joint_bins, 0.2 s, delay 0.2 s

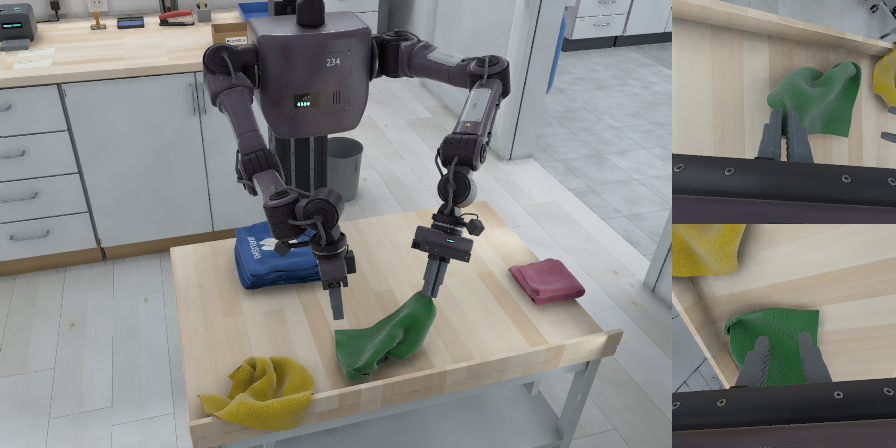R joints 56 -7 8 51 -63 -98 -19, 691 -116 894, 22 7 -97, -96 17 -21, 30. L joints 96 27 -107 70 -43 7 -43, 704 74 905, 43 -38 -82, -11 -92 37, 5. Torso joints 663. Base. Camera 1555 -391 1713, -79 25 -56, 29 96 2

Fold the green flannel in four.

133 131 124 110 138 135 123 69 128 128 128 128 128 128 128 15 128 128 128 128
